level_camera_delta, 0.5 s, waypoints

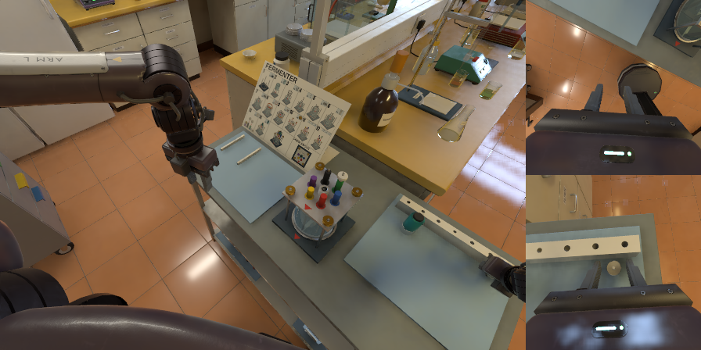R 658 712 219, 41 82 41, 70 0 -71, 45. L -156 478 364, 0 100 0, 88 0 -47, 37. Base. Camera 750, 0 78 63, 100 0 0

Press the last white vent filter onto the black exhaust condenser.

R500507499499500500460 L499500500501501499500 B500500500
